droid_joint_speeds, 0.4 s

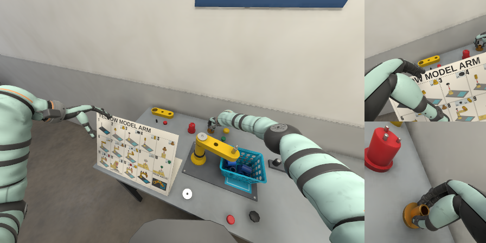R joints 77 28 -104 38 106 -26 23, 673 -175 29, 0 0 -100, 96 26 0, 19, tips 13 23 105, 20 54 106, 5 55 105. L joints 23 49 20 123 114 -121 75, 419 309 309, -3 -42 -91, -100 9 0, 81, tips 13 10 103, 18 -89 104, 3 -90 105. Torso joints 299. Base. Head 2 40. Camera 116 4 631, 72 2 -70, 3 -100 0

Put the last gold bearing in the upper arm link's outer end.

[0.12, 0.12, -0.09, 0.23, -0.09, -0.01, 0.21, 1.00, 0.008, 0.065, -0.032, -0.006, -0.036, -0.015, -0.001, -0.034, -0.018, 0.00, 0.00, 0.00, 0.00, 0.00, 0.00, 0.00, 0.00, 0.000, 0.000, 0.000, 0.000, 0.000, 0.000, 0.000, 0.000, 0.000, 0.000, 0.000, 0.000, 0.000, 0.00, 0.00]
